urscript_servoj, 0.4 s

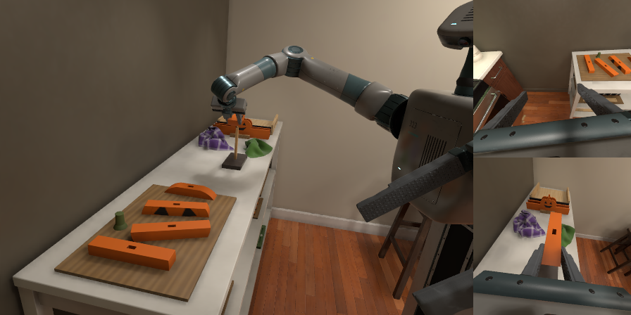R joints 118 43 -130 93 -101 114 142, 590 -536 1075, -20 -78 -60, -97 25 -1, 39. L joints 11 74 39 138 83 -94 -145, 470 457 1184, 78 -9 -62, -10 -99 1, 128. Torso joints 677. Base. Camera 649 695 1356, -6 -94 -34, -100 4 6
servoj([2.0662, 0.7574, -2.2606, 1.6265, -1.7712, 1.9970, 2.4834]) # right
rq_move(177) # right
servoj([0.1904, 1.2890, 0.6720, 2.4119, 1.4515, -1.6330, -2.5359]) # left
rq_move(0) # left
set_torso([0.677])
set_base([0.000, 0.000, 0.0000])

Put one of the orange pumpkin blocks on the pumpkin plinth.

servoj([2.0467, 0.7621, -2.2629, 1.6367, -1.7759, 1.9904, 2.5039]) # right
rq_move(201) # right
set_base([0.000, 0.000, 0.0002])
